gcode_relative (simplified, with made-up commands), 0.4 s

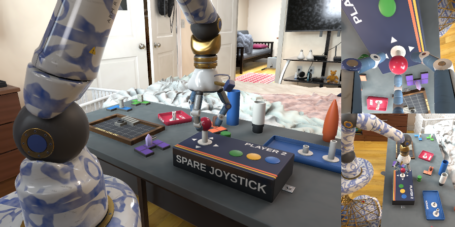R 410 -179 122, -1 0 -100, -34 94 1, 55, tips 0 -35 147, 30 18 147, -31 17 146. Base. Camera -249 -310 367, 90 31 -31, 32 -95 -4

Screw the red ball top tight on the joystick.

G91 G1 X0.5 Y-0.1 Z0.5 A-0.2 B-0.4 C1.2 S51.4
M100 (thumb) 0.0 2.7 0.1
M100 (index) -2.9 -1.7 0.1
M100 (middle) 2.1 -1.0 0.1
